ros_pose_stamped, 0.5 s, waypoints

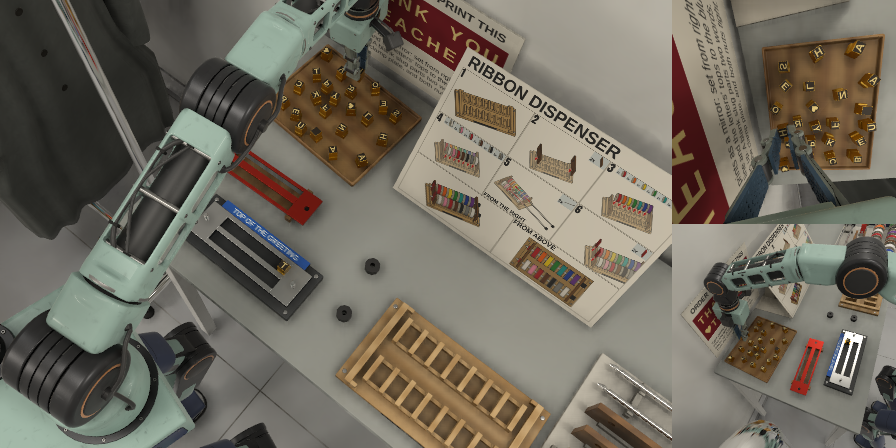R 685 280 70, 7 3 -100, -93 -37 -8, 14. Camera 171 -299 1129, 25 30 -92, 81 -59 3
pose: {position: {x: 0.6855, y: 0.2803, z: 0.0702}, orientation: {x: -0.827, y: 0.562, z: -0.021, w: 0.033}}
gripper: {position: 0.0143}

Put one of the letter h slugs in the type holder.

pose: {position: {x: 0.5291, y: 0.1820, z: 0.0951}, orientation: {x: -0.811, y: 0.584, z: -0.021, w: 0.030}}
gripper: {position: 0.0083}
